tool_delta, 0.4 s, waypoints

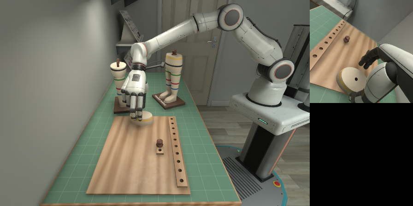R -69 422 655, -1 100 -3, -16 -3 -99, 90, tips 22 11 177, 34 122 178, 9 122 178, -14 57 94, -30 56 85. Base. Camera 492, 0 50 87, 100 -1 0

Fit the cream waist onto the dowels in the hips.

R501499530500500500501t500500500i500500500m500500500r500500500l500500500 B500500500
